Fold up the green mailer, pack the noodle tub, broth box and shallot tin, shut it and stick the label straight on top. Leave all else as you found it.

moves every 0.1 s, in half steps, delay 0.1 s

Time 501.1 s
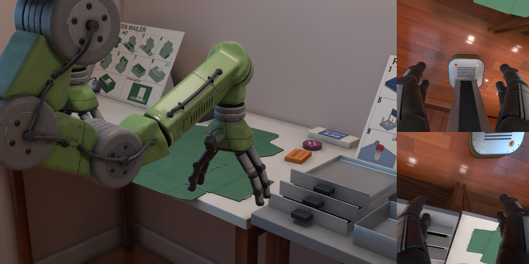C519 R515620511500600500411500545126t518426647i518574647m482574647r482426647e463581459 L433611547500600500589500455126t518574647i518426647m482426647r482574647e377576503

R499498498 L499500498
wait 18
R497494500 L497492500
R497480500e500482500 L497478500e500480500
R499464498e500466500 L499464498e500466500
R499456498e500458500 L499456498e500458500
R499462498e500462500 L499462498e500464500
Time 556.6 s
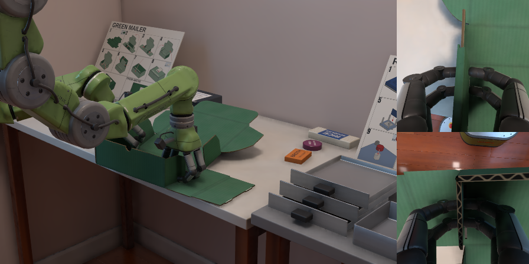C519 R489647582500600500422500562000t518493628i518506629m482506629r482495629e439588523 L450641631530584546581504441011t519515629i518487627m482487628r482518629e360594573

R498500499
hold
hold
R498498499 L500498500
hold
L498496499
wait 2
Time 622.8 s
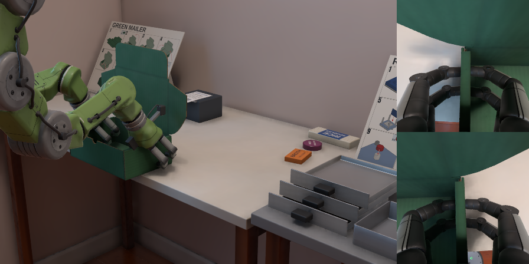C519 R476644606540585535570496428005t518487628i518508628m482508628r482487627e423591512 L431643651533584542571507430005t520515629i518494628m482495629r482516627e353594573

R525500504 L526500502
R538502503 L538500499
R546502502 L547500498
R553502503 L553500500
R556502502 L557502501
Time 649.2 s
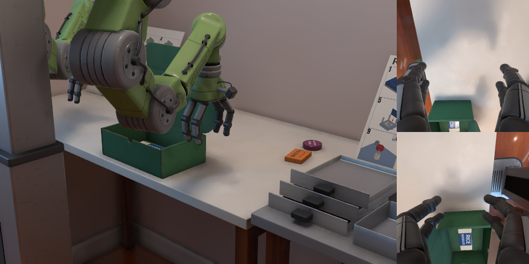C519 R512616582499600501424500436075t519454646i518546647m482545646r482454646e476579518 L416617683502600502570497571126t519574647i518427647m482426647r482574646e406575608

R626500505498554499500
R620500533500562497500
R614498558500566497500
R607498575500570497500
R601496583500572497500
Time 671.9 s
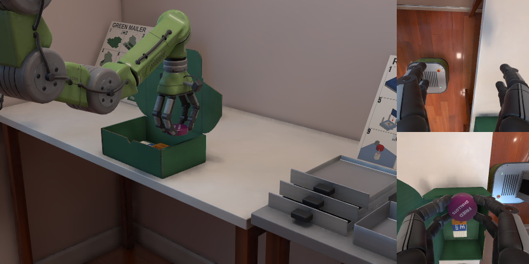C519 R483617601501600499430500428037t519473646i518526646m482526646r482472646e445575536 L362617668502600502569497572126t519574647i518427647m482426647r482574646e352575593

R413498595i501483495m501483495r501520494
R414498596i501483495m501483495r501520494
R424498590i501483495m501483495r501520494
R452498556i501483495m501483495r501520494
R483498519i502483495m502483495r501520494
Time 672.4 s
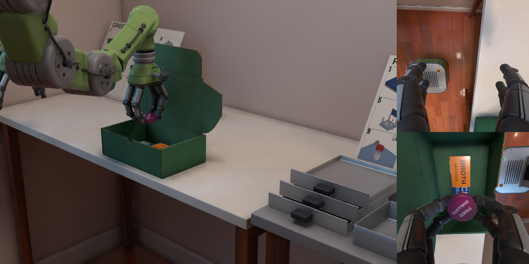C519 R462617626500600499430499428037t519473646i518526646m482526646r482472646e438570554 L362617668502600502569497572126t519574647i518427647m482426647r482574646e352575593

Ri502483495m502483495r502520493
Ri502483495m502483495r502520493
Ri502483495m502483495r502520494
Ri502483495m502483495r502520494
Ri502483495m502483495r502520494
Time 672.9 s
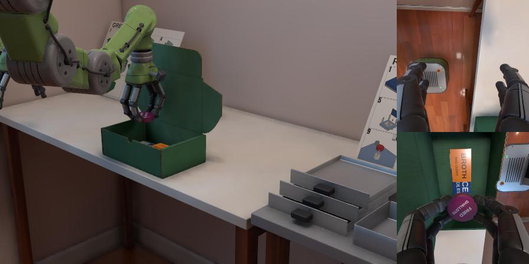C519 R462617626500600500430500428037t519473646i518526646m482526646r482472646e438570554 L362617668502600502569497572126t519574647i518427647m482426647r482574646e352575593

R502500497i502483495m502483495r502520494
Ri502483495m502483495r502520494
Ri502483495m502483495r502520494
Ri502483495m502483495r502520494
Ri502483495m502483495r502520494
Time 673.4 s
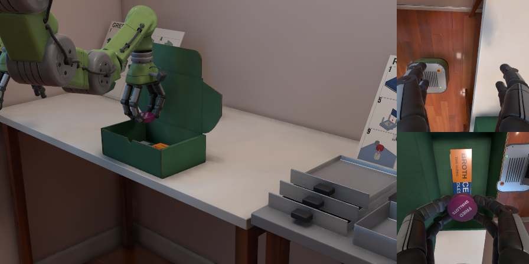C519 R462617626500600500430500428037t519473646i518526646m482526646r482472646e438570554 L362617668502600502569497572126t519574647i518427647m482426647r482574646e352575593

R500516497i502483495m502483495r502520494
R501548496i502483495m502483495r502520494
R504574495i502483495m502483495r502520494
R504580495i502483495m502483495r502520494
R501566496i502483495m502483495r502520494
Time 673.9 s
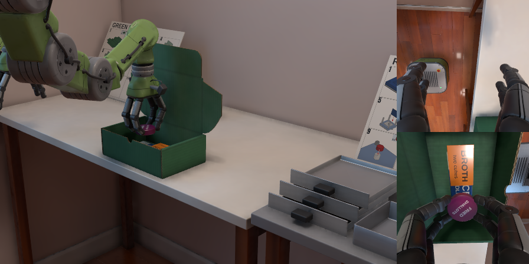C519 R462628626500600499430500428037t519473646i518526646m482526646r482472646e438573553 L362617668502600502569497572126t519574647i518427647m482426647r482574646e352575593

R500542497i502483495m502483495r502520494
R500520497i502482495m502483495r502520494
R500508497i502482495m502483495r502520494
R500504497t499506499i501491498m501491498r501510498
Rt500501500i500499500m500499500r500501500
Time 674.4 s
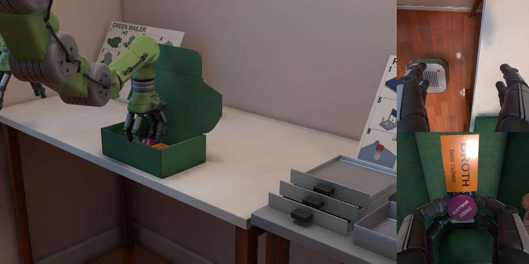C519 R462637626500600500430500428037t519473646i518526646m482526646r482472646e438576552 L362617668502600502569497572126t519574647i518427647m482426647r482574646e352575593

Rt500499500i500501500m500501500r500499500
Rt500498500i500501500m500501500r500499500
Rt500498500i500502500m500502500r500498500
Rt500498500i500502500m500502500r500498500
Rt499491500i500510500m500510500r500491500
Rt499489500i500512500m500512500r500489500
Rr500491500
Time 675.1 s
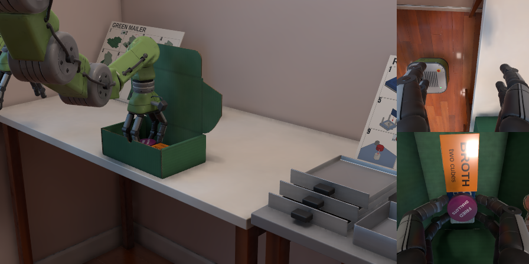C519 R462637626500600500430500428052t519465646i518533647m482533646r482465647e438576552 L362617668502600502569497572126t519574647i518427647m482426647r482574646e352575593

Rr500496500
Rt500499500
hold
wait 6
R500464497 L545496481498500499500t500494500i500505500m500505500r500494500
R500428497t500503500i500497500m500497500r500503500 L591492463495500496500t500488500i500511500m500511500r500488500
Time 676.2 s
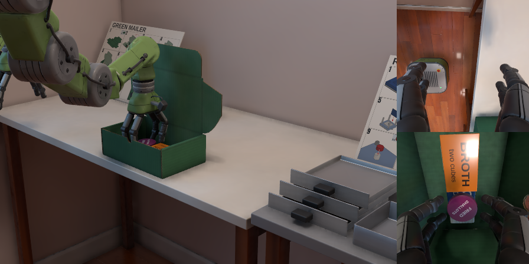C519 R462635626500600500430500428066t519459646i518541646m482541646r482459647e438576552 L365617667503600501569497572126t519573647i518428647m482427647r482572647e353575592

R501398498t500508500i500491500m500491500r500508500 L612490455495500496500t500488500i500511500m500511500r500488500
R503388492501500498500t500512500i500488500m500488500r500512500 L612492455495500494500t500491500i500510499m500510499r500489500
R506388472514500488500t500512500i500488500m500488500r500512500e502478507 L614494456493500492500t500494500i500510499m500510499r500488500e527494498
R508396446527500475500t500511500i500489500m500489500r500511500 L613494458493500492500t500495500i500510500m500511500r500488500
R512408418534500468500t500509498i500487497m500487497r500513497 L611492456493500492500t500495500i500512500m500512500r500488500
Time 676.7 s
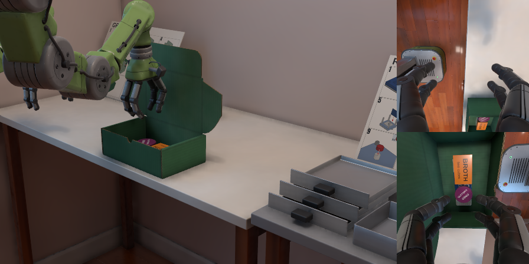C519 R464608621509599510431514429038t519474646i518527646m482527646r482473647e436574546 L395615656507600496569498572096t519557647i518445647m482445647r482553647e360574591

R515414411531500469500t500501500i500499500m500499500r500501500 L611492454493500492500t500493500i500512500m500512500r500488500
R517406435525500474500t500502500i500497500m500498500r500503500 L612494455492500491500t500492500i500511500m500512500r500488500
R517396471519500479500t500513496i500483494m500483495r500517494 L613496458490500490500t500492500i500512500m500512500r500488500
R520392513t500501501i500500501m500500501r500500501 L613498460488502489500t500492500i500512500m500512500r500488500
R524396544t500497501 L606504463487502487500t500491500i500512500m500512500r500489500
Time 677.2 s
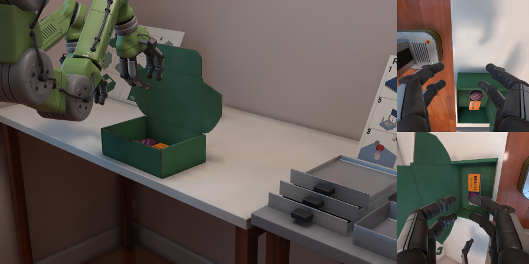C519 R468585609529591531437542435015t519484644i518515643m482515644r482485644e431578532 L421614645512599489569499572071t519547647i518461647m482461647r482537647e368575593

R530402563m500509503 L582528472487500485500t500491500i500505500m500505500r500495500
R535414569495500504500 L552548482487500485500t500490500i500505500m500505500r500496500
R544440574489500512500 L521538489t500488500i500504500m500504500
R554466574481500518500 Lt500496499i500508498m500508498r500492498
R542484550485500516500 L500500497500498497500t500499500i500501500m500501500r500499500
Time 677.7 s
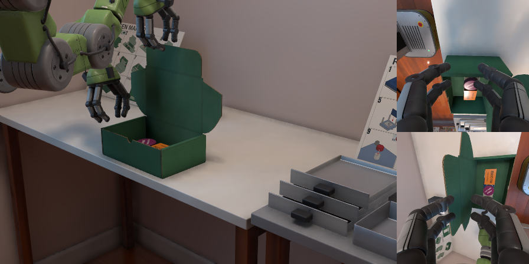C519 R478565627524594524434533432029t519477646i518523647m482522646r482477647e440555552 L437622640520596479570500571045t519532647i518471647m482471647r482529647e374579596

R518492519 Lt500498500i500501500m500501500r500499500
R503500500502500501500 Lt500486497i500515496m500515496r500485496
Lt500497500i500499500m500499500r500502500
Rt500501500i500499500m500499500r500502500 Lt500500501r500504501
R502512501i500497499m500498500r500504499 L500506500t500504501
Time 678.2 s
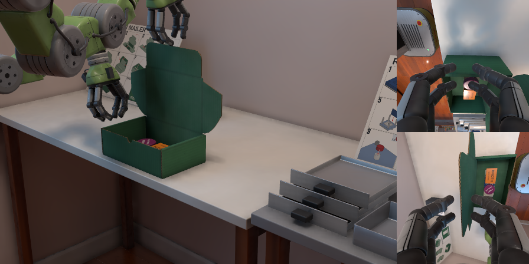C519 R482564631518596519433526431029t519477646i518523647m482522646r482477647e445545559 L437622640521596479569500572030t519525646i518479645m482479645r482521645e374580596

R506532505t500509497i500486495m500487496r500514495e501516498 L502518501i500496501
R508540506t500503500i500497500m500498500r500503500 L500522500
R506534505t500503501i500498501m500497501r500503501 L500518497
R504520501t500501502i500500502m500500502r500500502 L498514496
R501510498t500503501i500497501m500497501r500503501 L498520496
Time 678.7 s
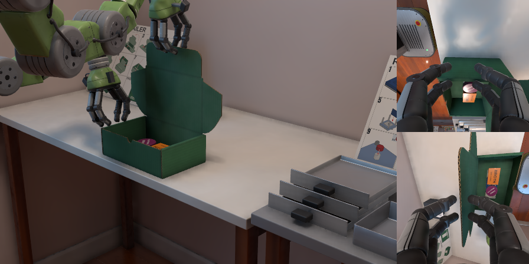C519 R483572633518596519433526431018t519483647i518517646m482517646r482484646e446550559 L437625640522595479569499572039t519527646i518472647m482472646r482527646e374581596

Rt500505500i500496500m500495500r500504500 L497524498m500500501
Rt500506500i500496500m500495500r500505500 L497526498r500502501
Rt500506500i500495500m500495500r500505500
Rt500505500m500495500r500505500 Lm500500502r500503501
Rt500505500i500495500m500495500r500505500 Lr500503502
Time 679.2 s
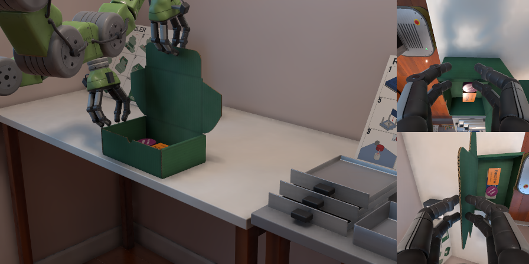C519 R483572633518596519433527431004t519491647i518511647m482510647r482490647e446550559 L437625640523595479569499572039t519527646i518472647m482472645r482526645e374581596

Rt500505500i500495500m500495500r500505500 Lm500501503
R500502500509500492500t500501500i500495500m500499500r500501500 Lr500504502
R498506499519500482500t500512494i500484492m500483491r500517491
R494510495525500477500t500524485i500467478m500466477r500534477 Lm500501503r500505502
R490512490528500473500t500534475i500457464m500456464r500545462
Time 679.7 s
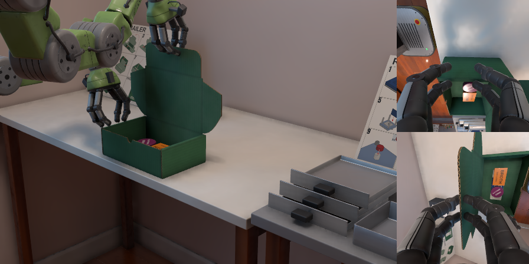C519 R483572633526592528436538434000t519493647i518507646m482507646r482492647e444555557 L437625640523595478570500572039t519527646i518472647m482472646r482526646e374581597

R487512485529500472500i500459466m500458466
R483514482529500472500 Lr500505502
R482520481528500473500m500458467r500544464 Lm500500503
R482528481528500473500t500532477i500459467 Lr500505502
R482538481529502472500
